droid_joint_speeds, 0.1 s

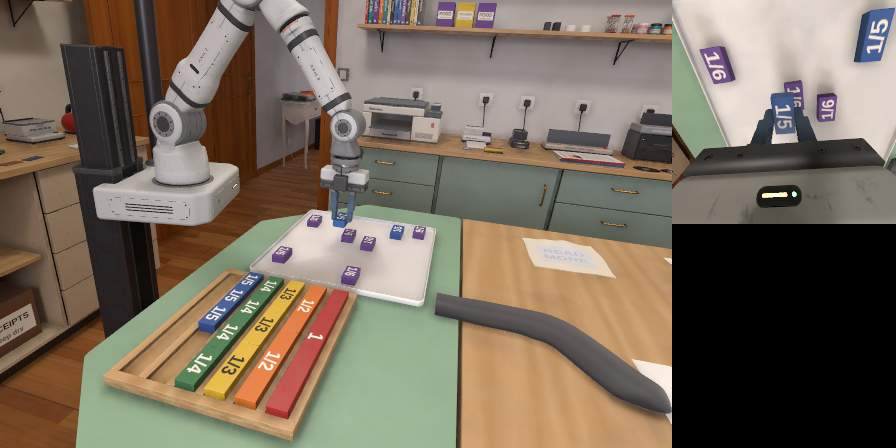R joints 16 31 115 0 34 87, 520 -131 929, 0 1 -100, 97 -23 0, 29. Torso joints 544. Base. Camera 547 -1098 1295, -4 93 -37, 100 6 6

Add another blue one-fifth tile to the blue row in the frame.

[0.48, -0.01, 0.01, -0.01, 0.00, -0.48, 0.83, 0.000, 0.000, 0.000, 0.00]
